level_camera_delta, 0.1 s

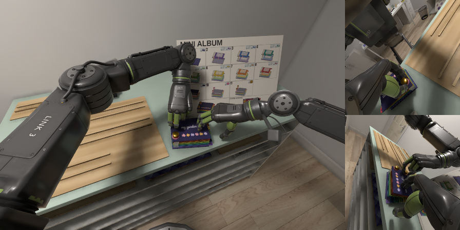R 137 418 328, -25 96 9, -92 -27 27, 67, tips 15 6 124, 23 88 125, 6 88 125, -10 40 66, -21 39 59. L 6 403 363, -2 100 -2, 9 2 100, 14, tips 14 -32 124, 23 -61 125, 5 -60 125, -10 -43 56, -22 -42 51. Base. Head 6 46. Camera 1267, 0 72 70, 100 0 0

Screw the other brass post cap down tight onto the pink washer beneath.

R504519497496500494485t500500500i500500500m499488502r500500500l500500500 L498499501501472501487t500501500i500499500m500499500r500500500l500500500 B500500500
